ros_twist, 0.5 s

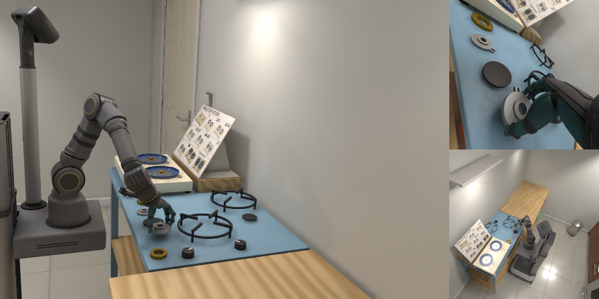R 333 -212 38, 1 0 -100, 86 50 1, 64, tips 13 0 104, 18 77 105, 3 77 105. Base. Camera 51 -1404 605, 37 90 -24, 93 -36 7

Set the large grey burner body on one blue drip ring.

twist: {linear: {x: 0.221, y: 0.075, z: 0.058}, angular: {x: 0.00, y: -0.01, z: -0.51}}
gripper: {position: 0.049}
thumb: {thumb_x: 0.000, thumb_y: 0.000, thumb_z: 0.000}
index: {index_x: 0.000, index_y: 0.000, index_z: 0.000}
middle: {middle_x: 0.000, middle_y: 0.000, middle_z: 0.000}
cmd_vel: {linear: {x: 0.000, y: 0.000}, angular: {z: 0.000}}
